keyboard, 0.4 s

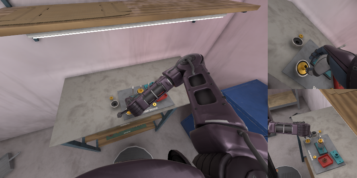R -32 531 266, 1 100 -1, -30 1 95, 27, tips 12 20 105, 20 60 106, 6 59 105, -8 34 55, -18 33 50. Base. Head -7 52. Camera 1519, 0 78 62, 100 0 0

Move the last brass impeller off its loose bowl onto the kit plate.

> f2 s1 x1
